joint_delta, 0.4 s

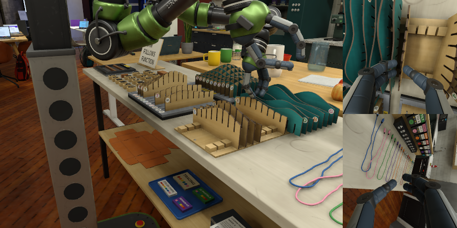R joints 47 -17 142 0 -111 -1, 336 -489 286, 57 -58 -59, 41 -42 81, 12, tips 0 -15 145, 12 14 147, -12 14 147. L joints -41 39 46 25 -102 50, 508 -193 109, 18 -3 -98, -97 -14 -17, 12, tips 0 15 145, 12 -14 146, -12 -14 147. Torso joints 816. Base. Camera -100 -905 381, 35 86 -36, 92 -38 -1

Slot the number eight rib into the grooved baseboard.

R500500500500500500501t500500500i500501500m500501500 L500501483499515493499t500500500i500500500m500500499 B500500500
